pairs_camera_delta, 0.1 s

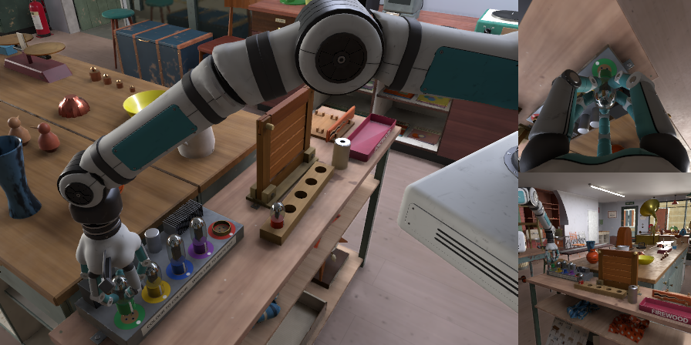R -258 214 763, 0 82 58, -80 -35 49, 30, tips 0 -22 145, 21 -7 145, 13 19 146, -14 18 145, -21 -6 146. Base. Camera 746, 0 -82 -58

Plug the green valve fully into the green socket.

position x=+1 y=+8 z=+6 grip=-3 thumb thumb_x=+0 thumb_y=+36 thumb_z=-28 index index_x=-45 index_y=+15 index_z=-43 middle middle_x=-30 middle_y=-39 middle_z=-47 ring ring_x=+28 ring_y=-38 ring_z=-44 little little_x=+48 little_y=+12 little_z=-49 | base forward=+0 left=+0 turn_left=+0.0
